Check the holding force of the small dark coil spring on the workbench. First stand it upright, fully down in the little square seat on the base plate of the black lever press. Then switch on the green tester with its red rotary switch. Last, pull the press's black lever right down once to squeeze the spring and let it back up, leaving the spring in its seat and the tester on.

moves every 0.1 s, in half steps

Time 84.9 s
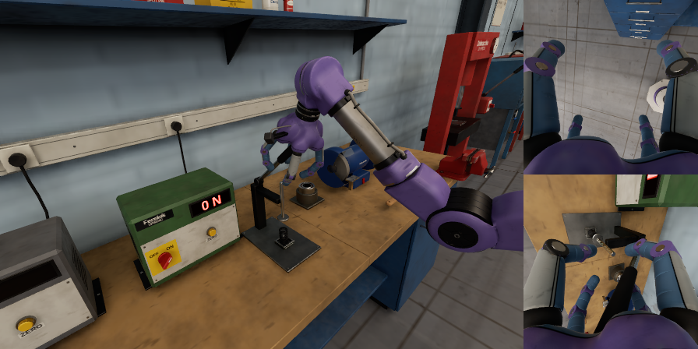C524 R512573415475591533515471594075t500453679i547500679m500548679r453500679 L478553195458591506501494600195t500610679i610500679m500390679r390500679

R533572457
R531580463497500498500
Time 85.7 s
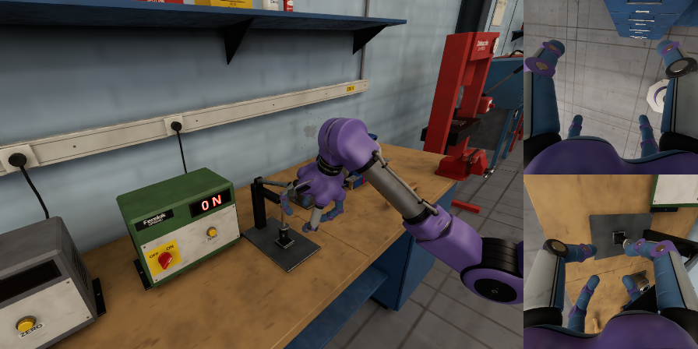C524 R522603401476592531515472595075t500453679i547500679m500548679r453500679 L478553195458591506501494600195t500610679i610500679m500390679r390500679

R506572494
R504562498
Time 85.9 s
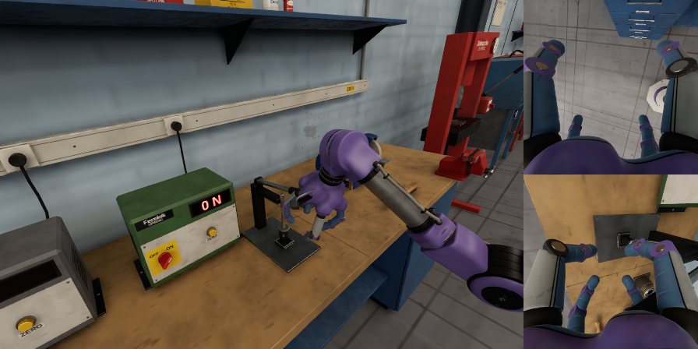C524 R523609401476592531515472595075t500453679i547500679m500548679r453500679 L478553195458591506501494600195t500610679i610500679m500390679r390500679

R502556501
R502554501495500497500
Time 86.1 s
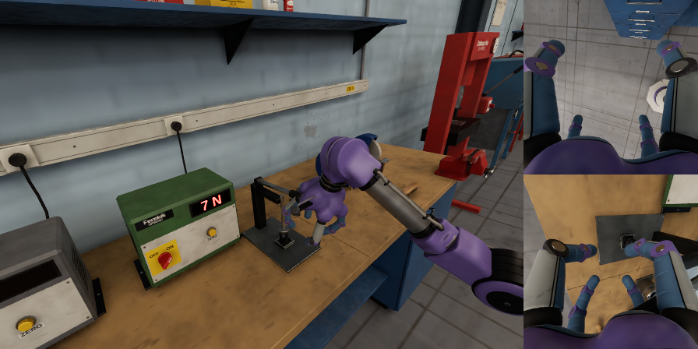C524 R523613400476592531515472595075t500453679i547500679m500548679r453500679 L478553195458591506501494600195t500610679i610500679m500390679r390500679

R501554503
R499556504495500497500
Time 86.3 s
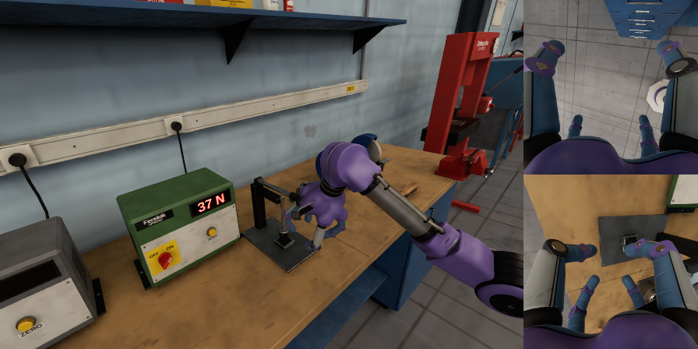C524 R524616400476592530515473595075t500453679i547500679m500548679r453500679 L478553195458591506501494600195t500610679i610500679m500390679r390500679

R498558506
R498558506
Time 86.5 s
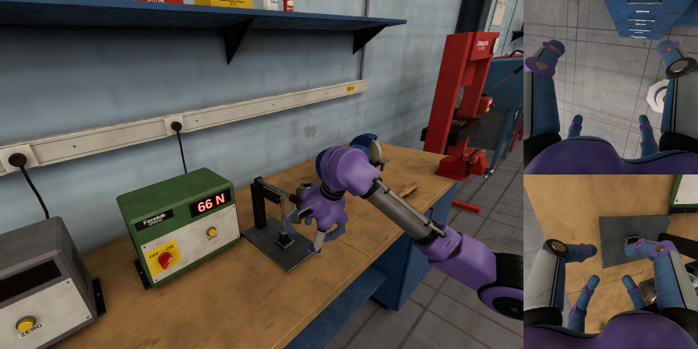C524 R524618400476592530515473595075t500453679i547500679m500548679r453500679 L478553195458591506501494600195t500610679i610500679m500390679r390500679

R497560508
R497560508
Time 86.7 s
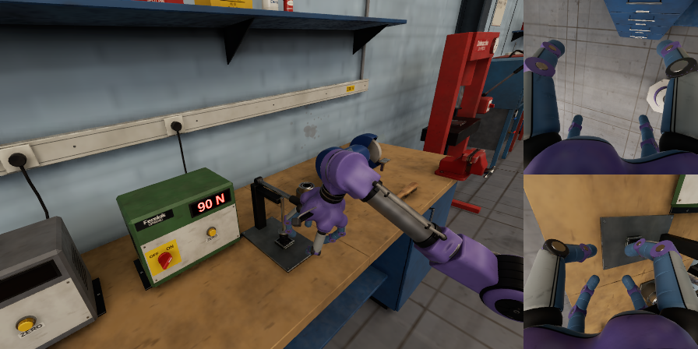C524 R524620400476592530515473595075t500453679i547500679m500548679r453500679 L478553195458591506501494600195t500610679i610500679m500390679r390500679

R497554508
hold
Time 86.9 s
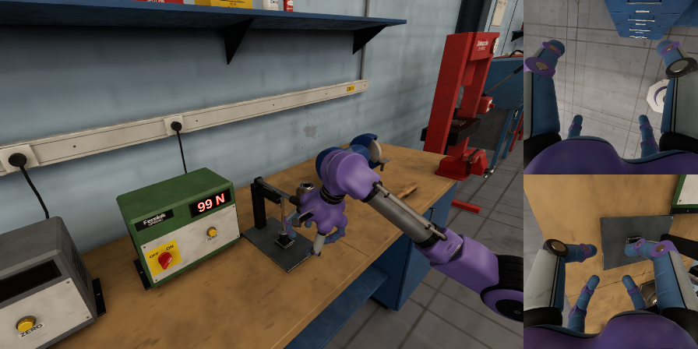C524 R524620400476592530515473595075t500453679i547500679m500548679r453500679 L478553195458591506501494600195t500610679i610500679m500390679r390500679

hold
R497526508
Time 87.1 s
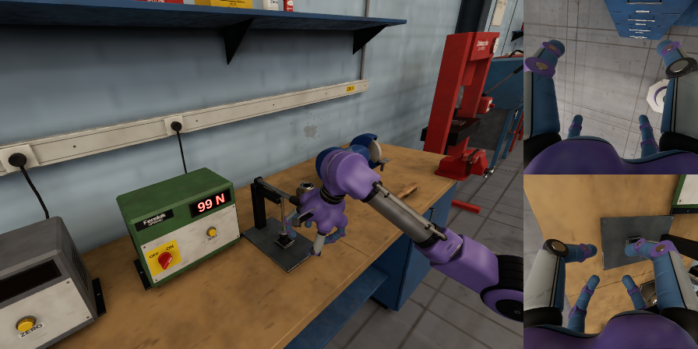C524 R524620400476592530515473595075t500453679i547500679m500548679r453500679 L478553195458591506501494600195t500610679i610500679m500390679r390500679

R498502506
R496478509
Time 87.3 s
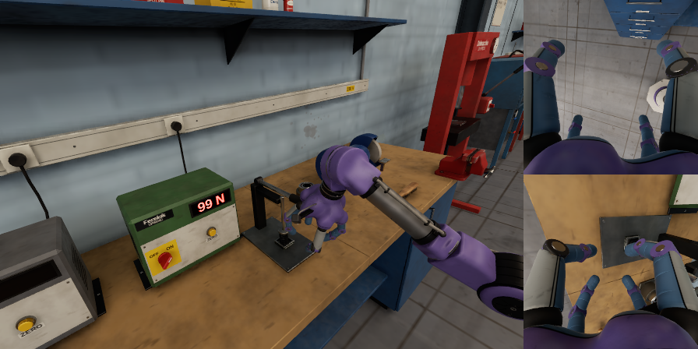C524 R524616399476593530515473595075t500453679i547500679m500548679r453500679 L478553195458591506501494600195t500610679i610500679m500390679r390500679

R495464511
R489446517
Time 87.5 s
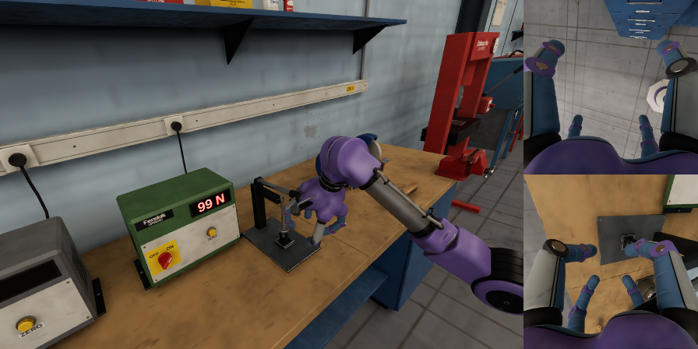C524 R523612400476593530515473595075t500453679i547500679m500548679r453500679 L478553195458591506501494600195t500610679i610500679m500390679r390500679

R485428523498500499500
R479416529498500499500
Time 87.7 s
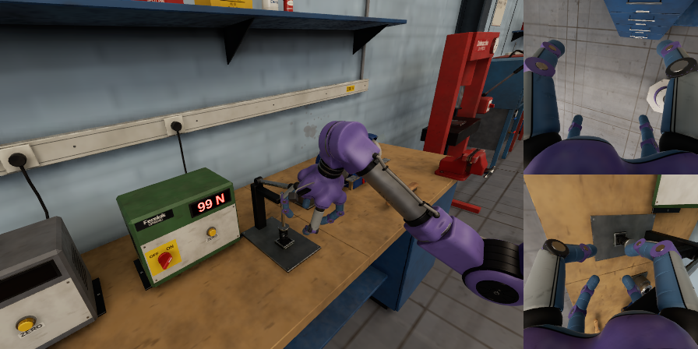C524 R522601402475592531515472595075t500453679i547500679m500548679r453500679 L478553195458591506501494600195t500610679i610500679m500390679r390500679

R475416534499500497500
R472418539498500499500
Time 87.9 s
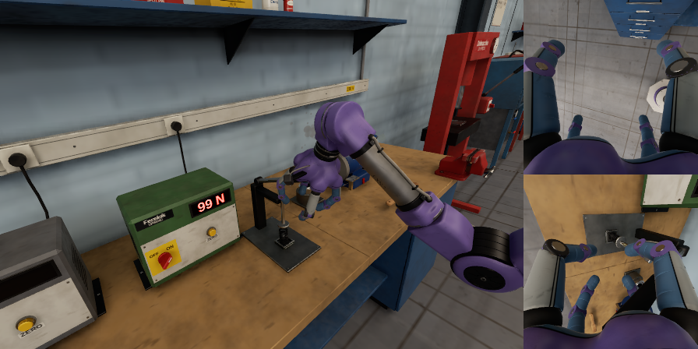C524 R520593404475592531515471595075t500453679i547500679m500548679r453500679 L478553195458591506501494600195t500610679i610500679m500390679r390500679

R468420541498500499500
R465424546
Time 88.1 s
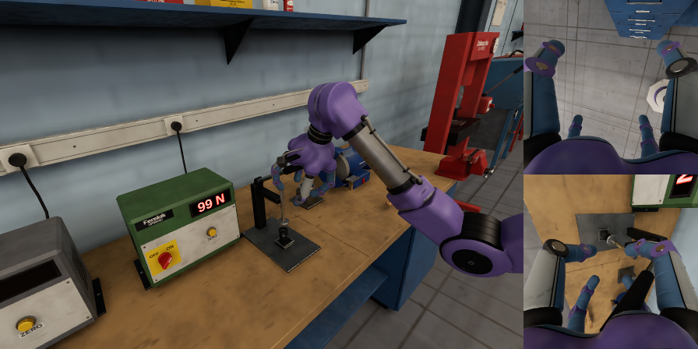C524 R516581409475592532515471595075t500453679i547500679m500548679r453500679 L478553195458591506501494600195t500610679i610500679m500390679r390500679

R464430548500500500500
R467446543
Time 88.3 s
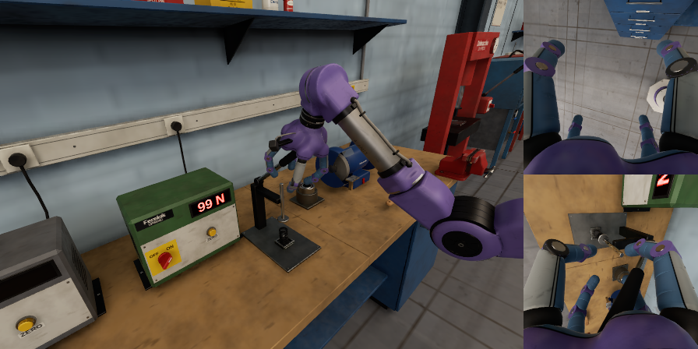C524 R513575413475592532515471595075t500453679i547500679m500548679r453500679 L478553195458591506501494600195t500610679i610500679m500390679r390500679

R476460532502500501500
R491464513503500502500
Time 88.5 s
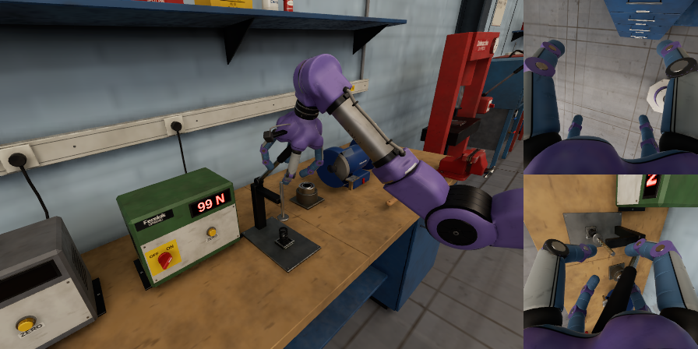C524 R510570417475592532515471595075t500453679i547500679m500548679r453500679 L478553195458591506501494600195t500610679i610500679m500390679r390500679

R504464493507500507500
R520472473516500513500
